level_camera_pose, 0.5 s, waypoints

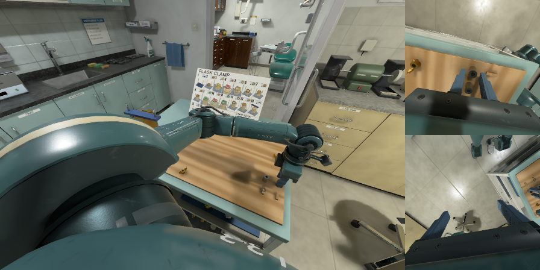R 428 190 -47, 0 100 0, -64 0 77, 110. L 290 471 295, 0 100 -1, -44 0 -90, 32. Base. Head 50 40. Camera 516, 0 65 76, 100 0 0
R607548238500600500436500577110 L573618324500600499456500410032 B500500500 E500500

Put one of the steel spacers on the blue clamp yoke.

L573621324500600499456500410032
